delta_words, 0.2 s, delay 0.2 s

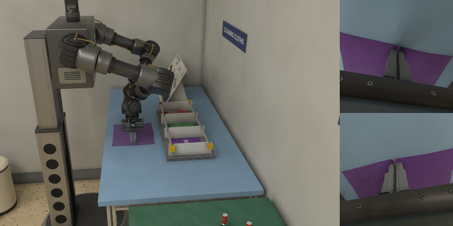R -181 848 1515, 0 100 0, -99 0 -12, 2. L -208 848 1726, 0 100 0, 99 0 12, 2. Base. Camera 1662, 0 41 91, 100 -1 0

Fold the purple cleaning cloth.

R right 6 up 24 away 1 tipaway 0 open 2 L right 1 up 8 away 1 tipaway 0 close 1 B500500500
